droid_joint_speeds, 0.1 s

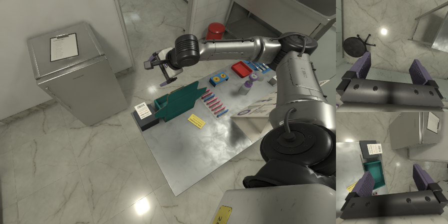R joints 39 78 -42 125 60 -61 -28, 485 -381 413, 60 12 -79, 78 -29 55, 94. L joints 42 113 -40 131 -73 66 7, 320 452 507, 23 -14 -96, -31 -95 6, 94. Torso joints 603. Base. Head -54 62. Camera 198 -52 873, 28 -38 -88, -81 -59 0

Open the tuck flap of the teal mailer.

[-0.14, 0.23, 0.13, 0.01, 0.70, -0.72, -0.06, 0.00, 0.00, 0.00, 0.01, 0.00, 0.00, 0.01, 0.00, 0.00, -0.003, 0.000, 0.000, 0.00, 0.00, 0.00]
